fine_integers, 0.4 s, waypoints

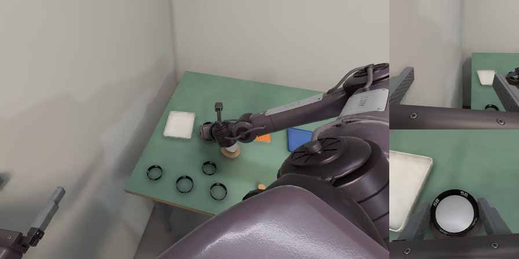R 473 -452 844, 65 -36 -67, -49 -87 0, 65. L 432 87 1113, 67 -74 -9, -74 -66 -13, 110. Camera 112 -52 1466, 48 -42 -77, -66 -75 0
47326,-45231,84387,26140,-6826,11589,6453,43177,8658,111310,17939,-9384,17401,11000

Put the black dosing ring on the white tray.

47332,-45224,87387,26066,-6905,11572,5472,43198,8643,111362,17929,-9376,17408,11000
